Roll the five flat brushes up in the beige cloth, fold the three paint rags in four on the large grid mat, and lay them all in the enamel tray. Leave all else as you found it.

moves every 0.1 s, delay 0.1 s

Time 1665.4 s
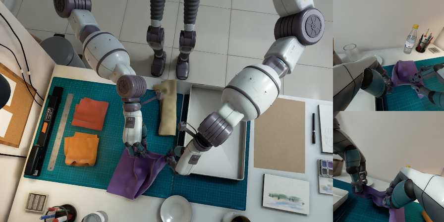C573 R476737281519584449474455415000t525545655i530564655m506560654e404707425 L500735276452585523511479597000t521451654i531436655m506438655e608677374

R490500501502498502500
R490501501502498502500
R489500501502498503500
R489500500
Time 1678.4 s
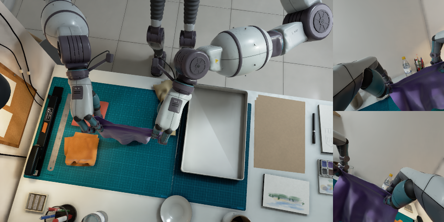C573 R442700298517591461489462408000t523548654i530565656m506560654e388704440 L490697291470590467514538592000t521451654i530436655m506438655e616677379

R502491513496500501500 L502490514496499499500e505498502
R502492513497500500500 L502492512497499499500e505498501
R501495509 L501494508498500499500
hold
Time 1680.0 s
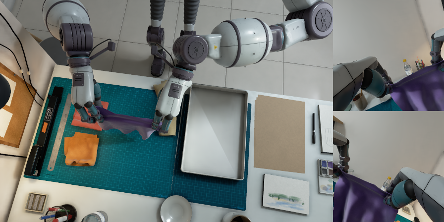C573 R443696304516588455489457411000t523548654i530565656m506560654e387706446 L491692297473588461513544589000t521451654i530436655m506438655e618677380

hold
hold
hold
hold
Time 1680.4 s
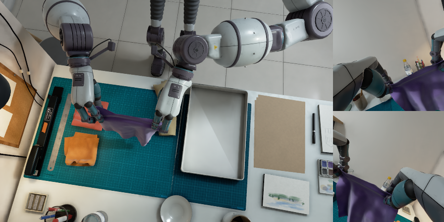C573 R443696304516588455489457411000t523548654i530565656m506560654e387706446 L491692297473588461513544589000t521451654i530436655m506438655e618677380

hold
hold
hold
hold
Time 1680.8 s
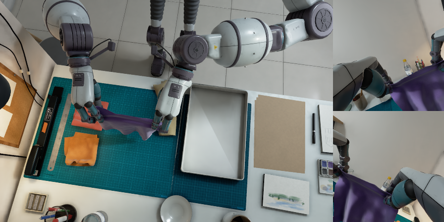C573 R443696304516588455489457411000t523548654i530565656m506560654e387705446 L491692298473588461513544589000t521451654i530436655m506438655e618677380

hold
hold
hold
hold
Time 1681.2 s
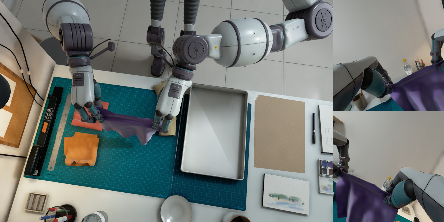C573 R443696304516588455489457411000t523548654i530565656m506560654e387705446 L491692298473588461513544589000t521451654i530436655m506438655e618677380

hold
hold
hold
hold
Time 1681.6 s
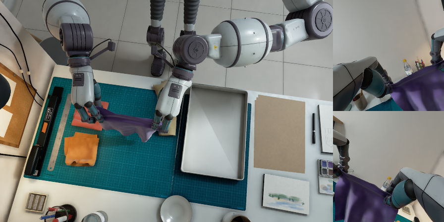C573 R443696304516588455489457411000t523548654i530565656m506560654e387705446 L491692298473588461513544589000t521451654i530436655m506438655e618677380

L500500499500500499500
L500498499500498496500
L499497499500497493500
L498496500500496492500
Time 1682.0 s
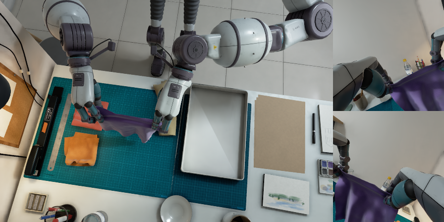C573 R443696304516588455489457411000t523548654i530565656m506560654e387706446 L491692297475588460513543589000t521451654i530436655m506438655e617676379

L498496500500496491500
L498496500500496491500
L498496500500496490500
L498497500500495490500
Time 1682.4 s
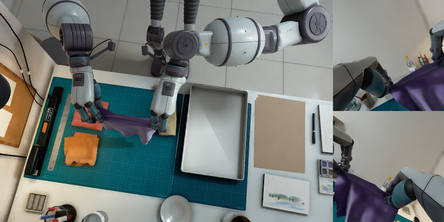C573 R443696304516588455489457411000t523548654i530565656m506560654e387706446 L491691297486590459513542590000t521451654i530436655m506438655e611675375

L498497500500496491500
L499497500500497494500
hold
hold
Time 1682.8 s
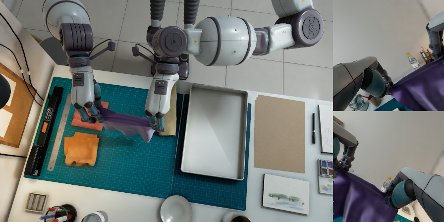C573 R443696304516588455489457411000t523548654i530565656m506560654e387706446 L490689297500591459514541590000t521451654i530436655m506438655e605674371

hold
hold
hold
hold
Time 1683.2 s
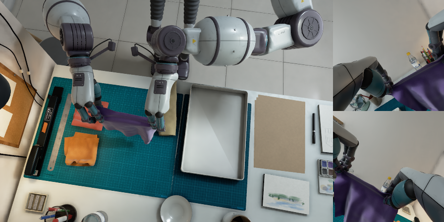C573 R443696304516588455489457411000t523548654i530565656m506560654e387706446 L490689297501591459513541590000t521451654i531436655m506438655e604674371

hold
hold
hold
R502502500500500501500 L504503500499501502500
R505504500 L506505500499501503500
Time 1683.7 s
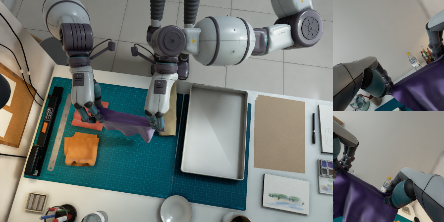C573 R443696304516588455489457411000t523548654i530565656m506560654e387706446 L490689297501591459513541590000t521451654i531436655m506438655e604674371

R507506501500501502500 L509507501499501503500e514500507
R507505501 L508506501499502503500
R507505501500501502500 L508506501499502503500
R506506500 L507507500499502503500
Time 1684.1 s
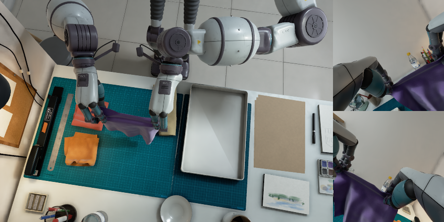C573 R445697305514588455489456411000t523548654i530565656m506560654e389707445 L493691298497590457513543590000t521451654i531436655m506438655e609674373

R503508497501500501500 L505508497500501503500
R500509494502500500500e499498495 L502510493502501503500
R499509492503500500500 L500510491503501502500
R498510492 L500510490503501502500
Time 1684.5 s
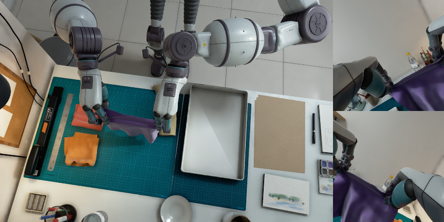C573 R447700304512589456490457410000t523548654i530565656m506560654e390708444 L494694297493590458513543589000t521451654i530436655m506438655e612676376

R498510492502500500500 L500510491502501502500
R498510492502500499500 L500510491502501502500
R498508489502500499500 L500509489502501502500
R498507486502500500500 L499508486502501502500
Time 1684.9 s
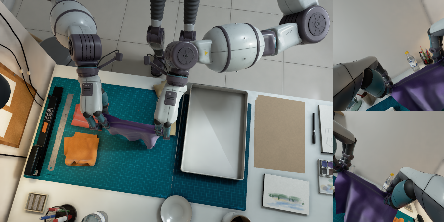C573 R446704301513590459489460409000t523548654i530565656m506560654e391707442 L494699293490592461513540591000t521451654i531436655m506438655e612676376

R497508484502500500500 L499508484502501502500e498497497
R497508484502500500500 L499508483502501502500
R497507485502500500500 L499508483502501502500
R497507485502500500500 L499509484502501502500
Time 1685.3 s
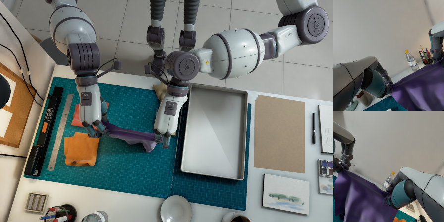C573 R446708295514591462489463408000t523548654i530565656m506560654e393706437 L493702287488593464513537592000t521451654i531436655m506438655e611676375

R497507485502500500500 L499508484502501502500
R497508485 L499508483502501502500
R497508484502501500500 L498508483503500501500
R497507483503501500500 L498508483503500500500e492495493
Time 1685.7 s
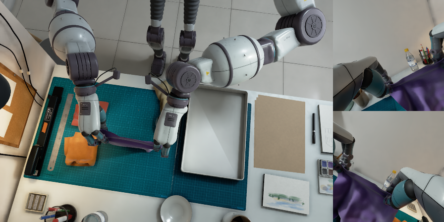C573 R445711289514592464489466407000t523548654i530565656m506560654e394705433 L492706281485593468514534593000t521451654i531436655m506438655e608676374

R497507483504500499500 L498507482503500500500
R496507483504500499500 L499508481503500500500
R496508483503500500500 L499509482504500500500
R497508483503500500500 L499509482504500500500
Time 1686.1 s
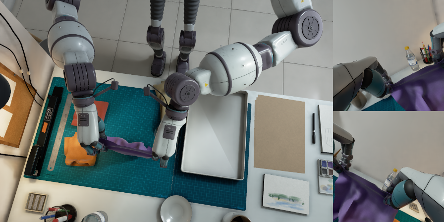C573 R444713283514594468489470405000t523548654i530565656m506560654e397703426 L491708274485595471514530594000t521451654i531436655m506438655e604674371

R497507483504500500500 L498507482503500500500
R497507483504500500500 L498507482503500499500
R497507485503500500500 L499507484503500499500
R497507487503500500500 L499508485503500500500
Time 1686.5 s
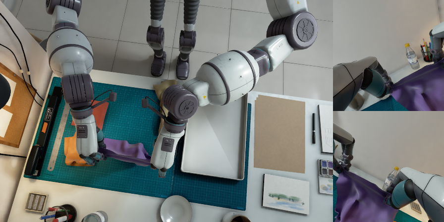C573 R443717276515595473489475404000t523548654i530565656m506560654e399701420 L490712268486596477514525596000t521451654i531436655m506438655e599673368

R497506487503500500500 L499508487503500500500e491494493
R497506487504500499500 L499507486503500500500
R497507487504501499500 L499507486504500500500
R497508487504501500500 L499509487504500500500
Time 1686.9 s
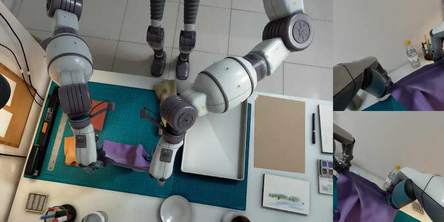C573 R442720270516596479489480403000t523548654i530566656m506560654e401698414 L489715261487597482514520597000t521451654i531436655m506438655e594671365

R497508487503500500500 L499508486503500499500
R497506487503500500500 L500507486503500499500
R497508488503500500500e503491488 L499508487503500500500
R497508489503500500500 L500509488503500500500
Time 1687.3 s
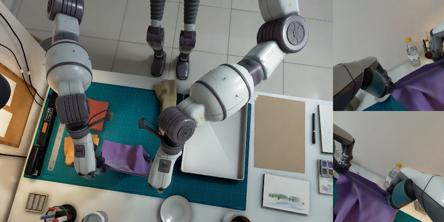C573 R441723265516597484488485402000t523548654i530566656m506560654e404695409 L488719256488598487515514598000t521451654i531436655m506438655e589670363

R497510490 L500511489502500500500
R497509490502500500500 L499510489502500500500
R497509490502500500500 L500510489502500500500
R498509490502500500500 L500509489502500500500
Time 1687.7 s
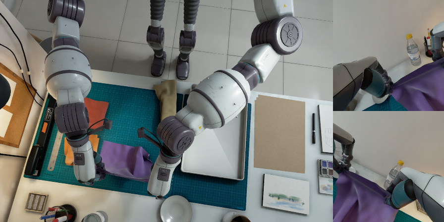C573 R441727262516598487488488401000t523548654i530566656m506560654e406693404 L487722252488599491515511598000t521451654i531436655m506438655e584669361

R498510492 L500510491
R497509493 L501510493
R498508494 L501509494
R498509495 L500510495
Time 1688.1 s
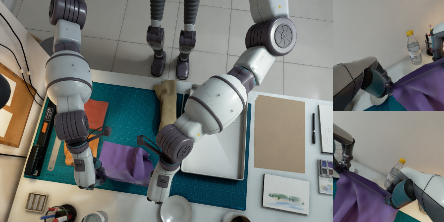C573 R440730258517598489489491401000t523548654i530566656m506560654e409691401 L487726248488599493515508599000t521451654i531436655m506438655e579669360

R498509495 L500510494
R498509495 L501509495
L501505496
R498502499 L501502499
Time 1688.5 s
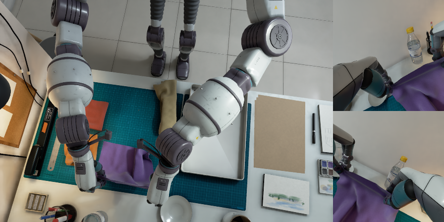C573 R440734256517598489489491401000t523548654i530566656m506560654e411691400 L486731246488599493515508599000t521451654i531436655m506438655e576670360

hold
hold
hold
hold
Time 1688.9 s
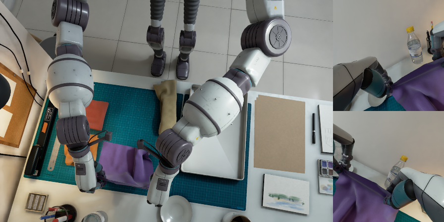C573 R440735255517598489489491401000t523548654i530566656m506560654e411691400 L486731246488599493515509599000t521451654i531436655m506438655e576670360

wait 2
R498500505498500501500 L501501505498499501500e508502502
R497501511496500501500 L500501510496499503500e515507506
R497503515495499501500 L499502514495499504500e518512510
R497501514494499500500 L500501514494499504500e517513511
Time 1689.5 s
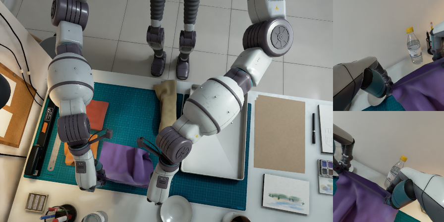C573 R440735257516598487489488401000t523548654i530566656m506560654e410693403 L486732248487599490514511598000t521451654i531436655m506438655e579671361

R497501514494499500500 L499501514494499504500e516513511
R497502514494499501500 L499503514495499504500
R498504515494499501500 L498504515495499503500
R499504515493500501500 L497504516494500502500
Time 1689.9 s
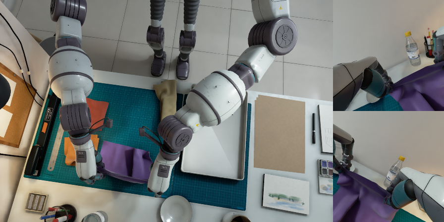C573 R439736263515596479490480403000t523548654i530566656m506560654e405698411 L485732253482597483511520597000t521451654i530436655m506438655e585677366

R499504516493500500500 L497504517494500501500
R499504516493500500500 L496505518495500501500
R499504515493500501500 L496504518494500501500
R500505515493500501500 L496505518494500501500
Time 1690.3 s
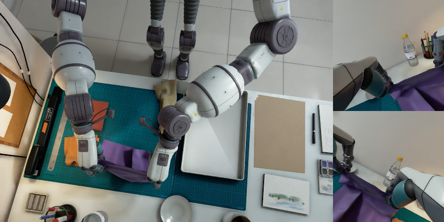C573 R438737269515594469490470405000t523548654i530566656m506560654e403704421 L484733260480595475510528596000t521451654i530436655m506438655e589683371

R500506514493500501500 L496507517495500501500e506511511
R500506513493500500500 L495507515495500501500
R501508513493500500500e499510521 L494509515495501500500
R501510513494500501500e500511520 L494510516495500500500
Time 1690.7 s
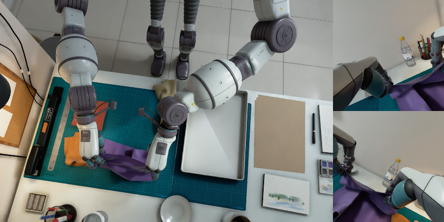C573 R438739274514591460491461408000t523548654i530565656m506560654e403709430 L482735266479592467510535593000t521451654i530436655m506438655e592688376

R501508512494500501500 L494508515495500500500
R502507511493500500500 L495508515496500501500
R502508510494500500500 L496509513496500501500
R501509509495500501500 L496510511496500501500
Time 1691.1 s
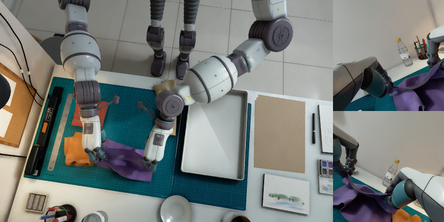C573 R438742278513587453491454412000t523548654i530565656m506560654e404714439 L480738271479590462510541591000t521452654i530436655m506438655e592693381

R500508507495500501500 L496511510497500500500
R501509508495500501500 L496511509497500500500
R501508507495500500500 L496511509497500500500
R501508507495500500500 L497510509497500500500
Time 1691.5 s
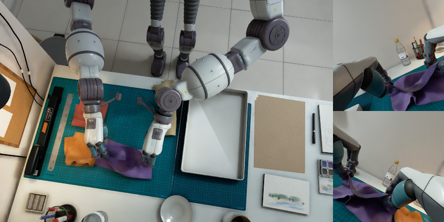C573 R438745281512584446491447416000t523548654i530565656m506560654e407717445 L478742276478588458510545589000t520452654i530437655m506438654e591698385

L498506506
R500503502 L499503503499500501500
hold
R500501500
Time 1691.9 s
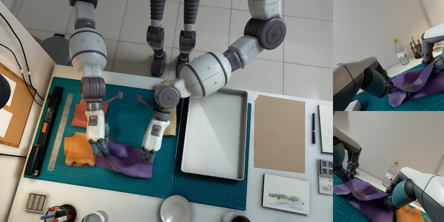C573 R439747284512581442492443418000t523548654i530565656m506560654e409720448 L477745279478586455510548587000t520452654i530437655m506438654e591701388

hold
hold
L499500500
hold
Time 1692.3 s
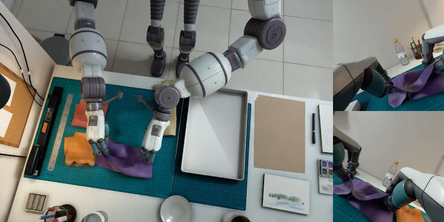C573 R439747283512581442491443418000t523548654i530565656m506560654e409720448 L477745279477586455509548587000t520452654i530437655m506438654e591701388

L499500499
hold
hold
hold
L500505502e500499500
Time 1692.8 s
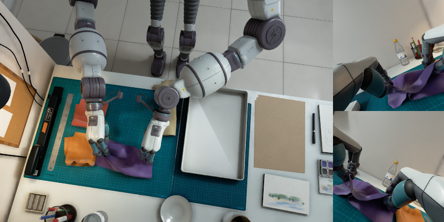C573 R439747283512581442491443418000t523548654i530565656m506560654e409720448 L477745278477586455509548587000t520452654i530437655m506438654e590701388

L499510503499500500500
L499513503
L499512504499500500500
L499509502
